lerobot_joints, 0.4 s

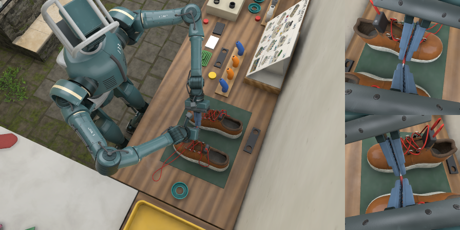R joints 96 32 -115 93 -74 29 -50, 528 -24 113, 23 59 -77, 94 7 33, 4. L joints 102 28 -123 98 -91 23 -19, 525 13 113, 32 -54 -78, -94 -7 -33, 2. Torso joints 397. Base. Camera 676 -530 1392, -20 38 -90, 90 43 -2
{"right_j1.pos": 95.9, "right_j2.pos": 31.7, "right_j3.pos": -115.4, "right_j4.pos": 93.3, "right_j5.pos": -73.7, "right_j6.pos": 29.0, "right_j7.pos": -49.6, "right_grip.pos": 3, "left_j1.pos": 102.0, "left_j2.pos": 27.6, "left_j3.pos": -123.1, "left_j4.pos": 97.8, "left_j5.pos": -91.3, "left_j6.pos": 23.3, "left_j7.pos": -19.3, "left_grip.pos": 2, "t1.pos": 397.3, "forward.pos": 0.0, "left.pos": 0.0, "turn_left.pos": 0.0}

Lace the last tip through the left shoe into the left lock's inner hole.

{"right_j1.pos": 95.9, "right_j2.pos": 31.8, "right_j3.pos": -115.4, "right_j4.pos": 93.3, "right_j5.pos": -73.6, "right_j6.pos": 29.2, "right_j7.pos": -49.7, "right_grip.pos": 0, "left_j1.pos": 102.4, "left_j2.pos": 27.8, "left_j3.pos": -123.4, "left_j4.pos": 98.3, "left_j5.pos": -92.2, "left_j6.pos": 23.3, "left_j7.pos": -17.9, "left_grip.pos": 8, "t1.pos": 397.3, "forward.pos": -0.2, "left.pos": 0.1, "turn_left.pos": 0.0}
